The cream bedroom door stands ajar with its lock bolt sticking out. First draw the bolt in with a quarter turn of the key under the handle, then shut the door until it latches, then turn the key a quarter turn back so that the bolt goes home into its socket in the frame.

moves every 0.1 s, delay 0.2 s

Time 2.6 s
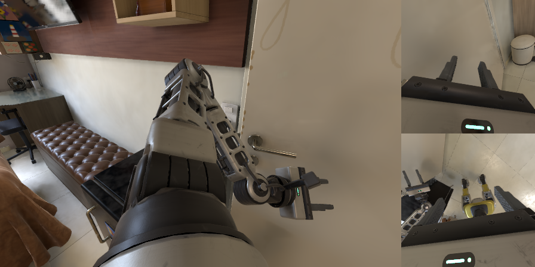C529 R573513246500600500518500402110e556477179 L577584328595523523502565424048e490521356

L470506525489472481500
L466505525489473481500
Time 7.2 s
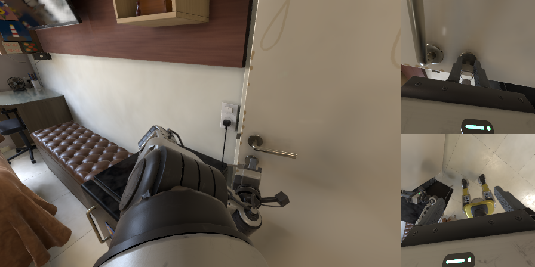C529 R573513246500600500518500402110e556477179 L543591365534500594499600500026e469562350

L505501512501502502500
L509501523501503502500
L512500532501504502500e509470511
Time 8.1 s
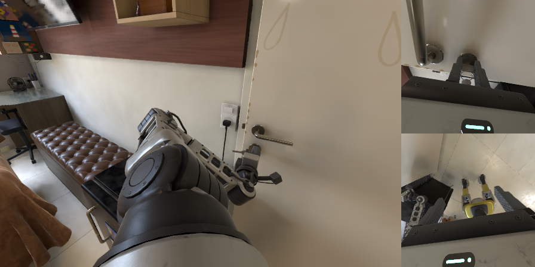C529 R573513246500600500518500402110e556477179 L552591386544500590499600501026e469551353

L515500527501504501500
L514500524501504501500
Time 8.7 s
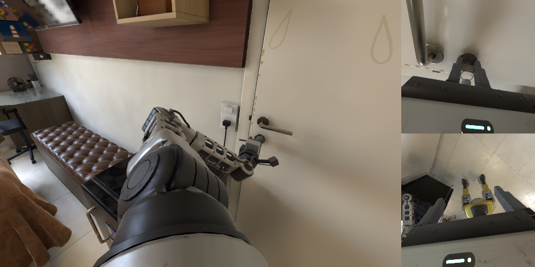C529 R573514246500600500518500402110e556477179 L561591405554500584499600501026e473549355

L511501516500502501500e512495503
L509500513500502501500e506501501
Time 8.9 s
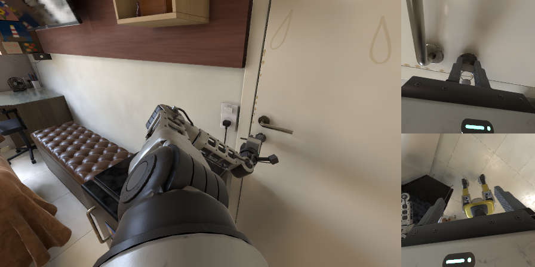C529 R573513247500600500518500402110e556477179 L563591408555500584499600501026e476548356

L506500509e503504500
L506500509500501501500
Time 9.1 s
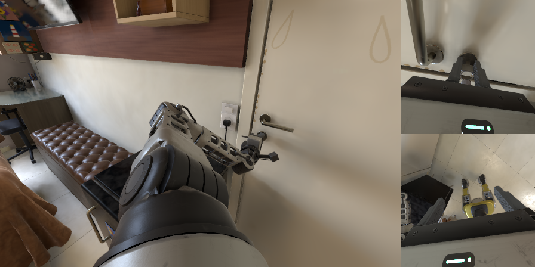C529 R573513246500600500518500402110e556477179 L565591411557500582499600501026e478547356

hold
hold
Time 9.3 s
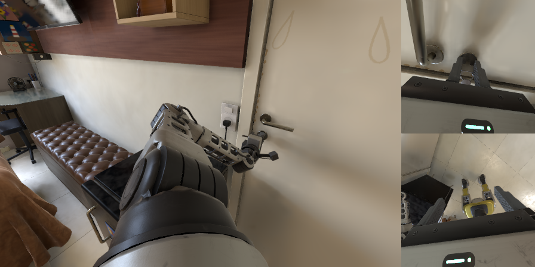C529 R573513247500600500518500402110e556477179 L566591413557500582499600501026e479548356

hold
hold
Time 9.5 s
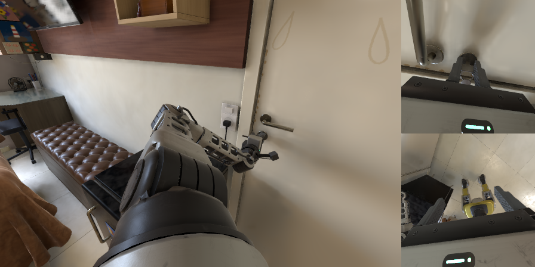C529 R573513247500600500518500402110e556477180 L567591413557500582499600501026e479548357

L503500506
L501500502501500501500
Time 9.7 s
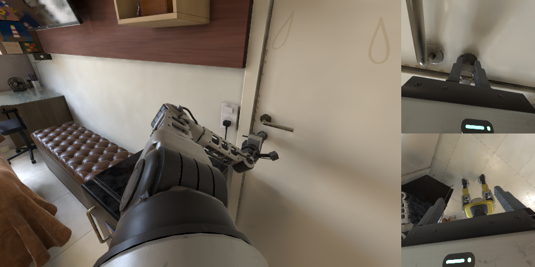C529 R573513247500600500518500402110e556477180 L567591413557500582499600501026e479548357

L498500498501499501500e501496501
L496500495e498498500
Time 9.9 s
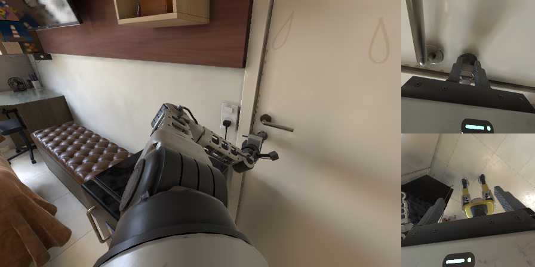C529 R573513246500600500518500402110e556477179 L566591413557500582499600501026e479547357

L496500495
hold
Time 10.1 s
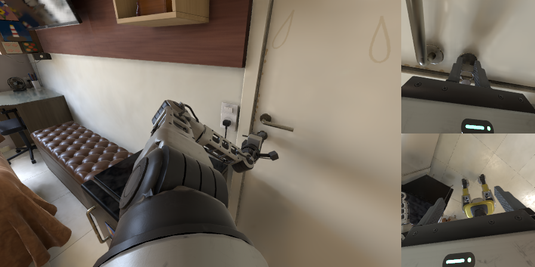C529 R573513246500600500518500402110e556477179 L566591412557500582499600501026e479546356

L497500496
hold
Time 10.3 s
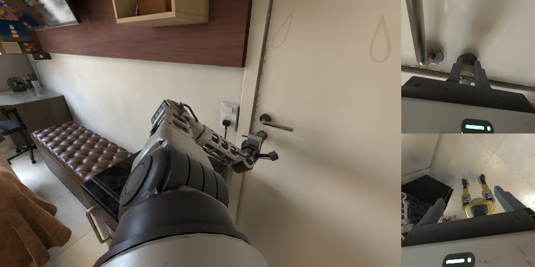C529 R572514247500600500518500402110e555477179 L565591411557500582499600501026e478545356

L497500497500499500500
L499500499498499497500e495509498
L501500502495500492500e491517496
L501499502491500487500
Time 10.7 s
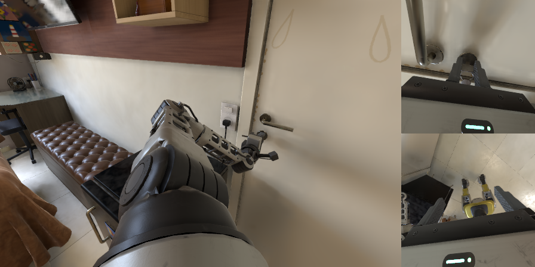C529 R573514246500600500518500402110e555477179 L565591411557500582499600501026e478545356

L500499502488500482500
L499499500482499475500e487522492
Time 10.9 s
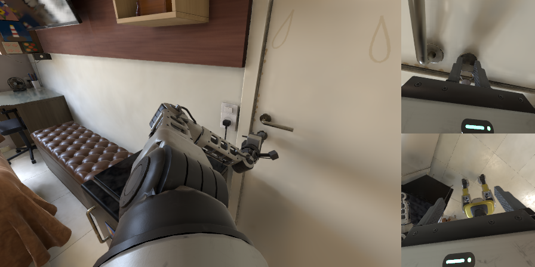C529 R573513246500600500518500402110e556477179 L566590412557500582503600498026e477549356

L499498501477499468500
L499498501475500465500
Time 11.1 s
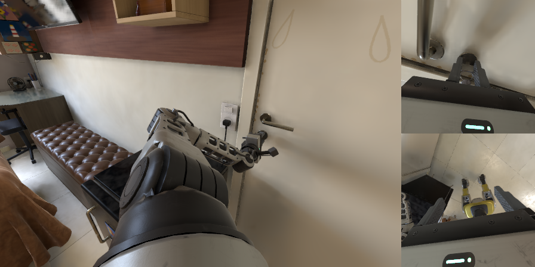C529 R573513246500600500518500402110e556477179 L566590412557500582515598489026e475551355

L499498501475500465500
L498499501475500465500
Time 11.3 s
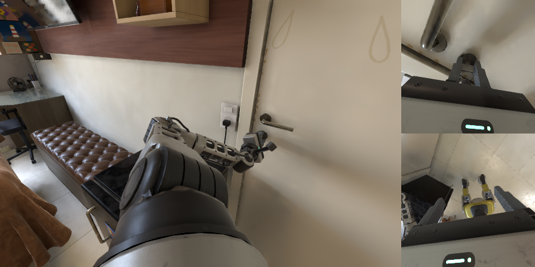C529 R573513247500600500518500402110e556477179 L566590412557500582537589474026e472557352

L498499501475500465500
L498499501475500465500
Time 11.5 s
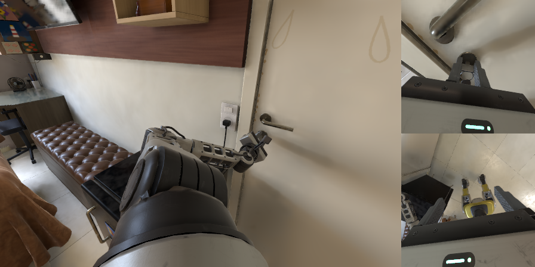C529 R573513247500600500518500402110e556477179 L566590412557500582558570459026e469564349

L498499502476500467500
L498500501482500475500
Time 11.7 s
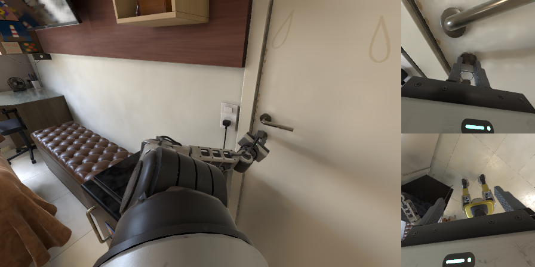C529 R573513246500600500518500402110e556477179 L565590412557500582573545449026e468570346

L499500501489500484500
L499500501495500493500
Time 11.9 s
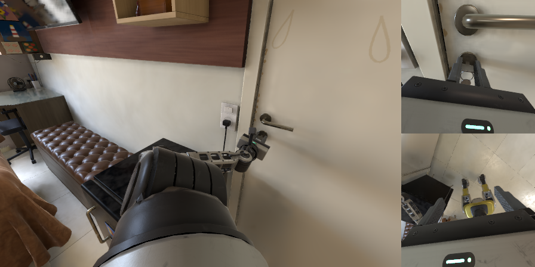C529 R573513246500600500518500402110e556477179 L565589413557500582581515443026e467577342

hold
L499500501498500498500
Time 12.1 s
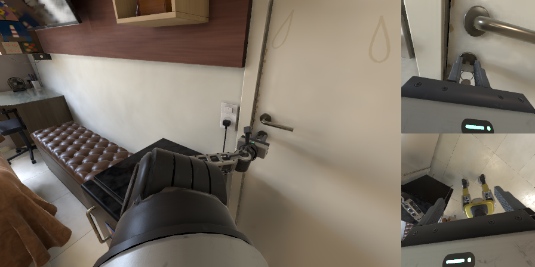C529 R573513246500600500518500402110e556477179 L565589413557500582582501443026e468580340

hold
L499500501498500498518
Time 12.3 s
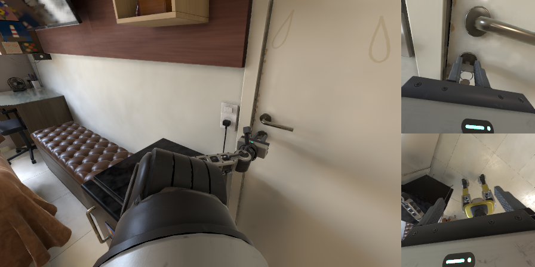C529 R573513246500600500518500402110e556477179 L565589413557500582582500443026e468580340

hold
hold
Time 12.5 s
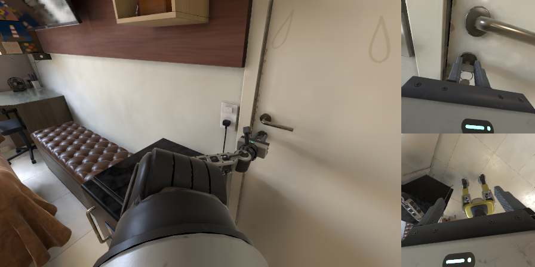C529 R573513246500600500518500402110e556477179 L565589413557500582582500443026e468580340

hold
L500500498500500500511
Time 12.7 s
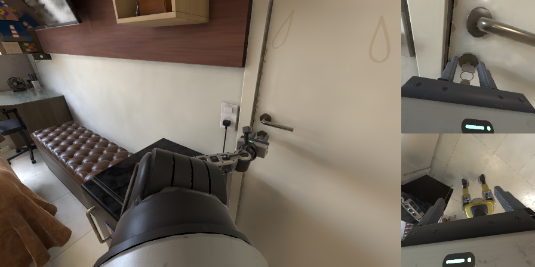C529 R573513246500600500518500402110e556477179 L565589413557500582582498443044e468580339

L497500495
L493500490500500500525
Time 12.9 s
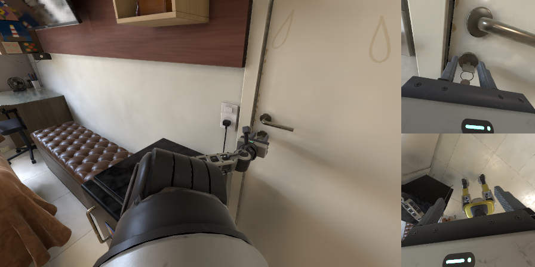C529 R573513246500600500518500402110e556477179 L565589413557500582582497443044e468580339

L486500481
L481500472500500500530
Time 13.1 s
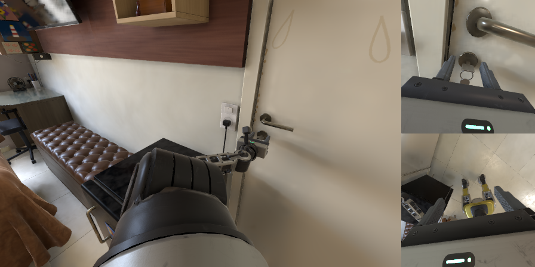C529 R573513246500600500518500402110e556477179 L564589412557500582582497443055e467580339

L478500468
L479500470
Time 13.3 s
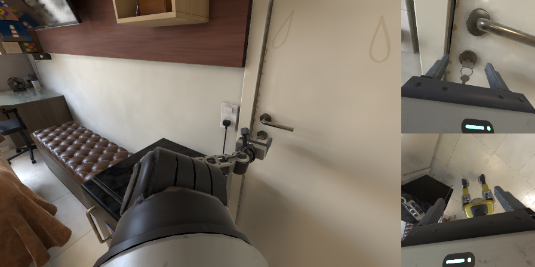C529 R573513246500600500518500402110e556477179 L561589408557500582582497443080e463580337

L484500478
L490499486
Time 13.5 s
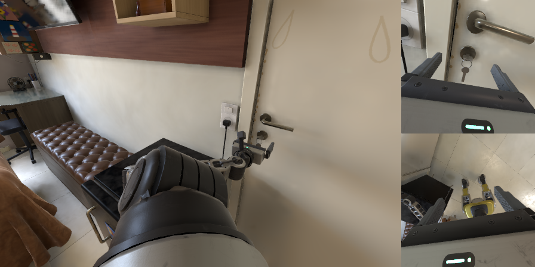C529 R573513246500600500518500402110e556477179 L557589401557500582582497443110e458581333

L496500493
L499500498
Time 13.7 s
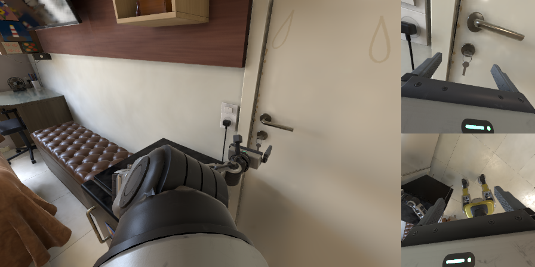C529 R573513246500600500518500402110e556477179 L553589396557500582582497443110e453581330

hold
hold
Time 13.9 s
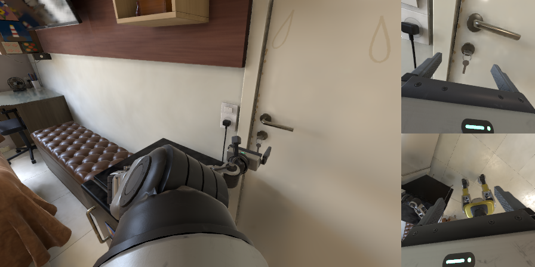C529 R573513247500600500518500402110e556477179 L552589394557500582582497443110e452581329

hold
hold
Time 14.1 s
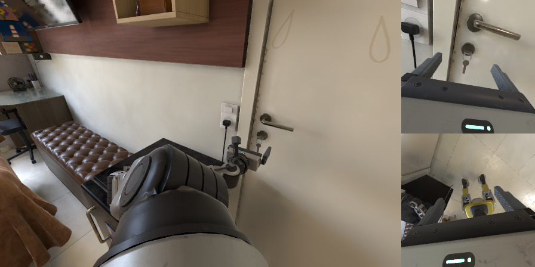C529 R573513247500600500518500402110e556477179 L552589394557500582582497443110e452581329

hold
hold
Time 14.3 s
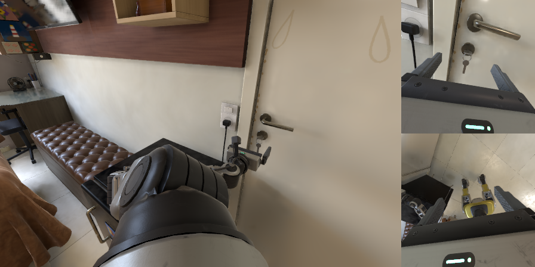C529 R573513246500600500518500402110e556477179 L552589394557500582582497443110e452581329

hold
hold
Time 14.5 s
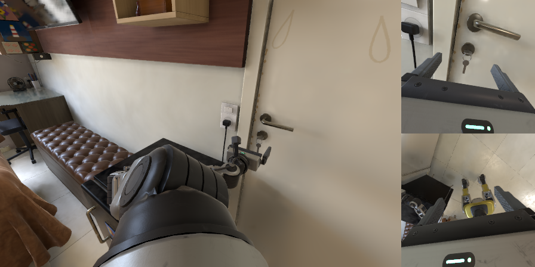C529 R573513246500600500518500402110e556477179 L552589394557500582582497443110e452581329

hold
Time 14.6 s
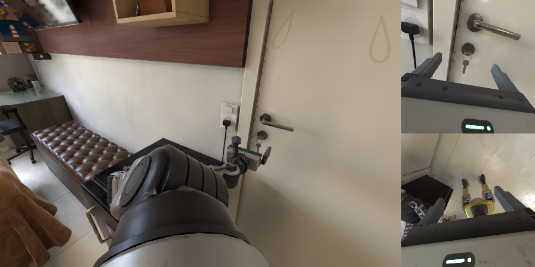C529 R573513246500600500518500402110e556477179 L552589394557500582582497443110e452581329

hold
hold
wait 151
done
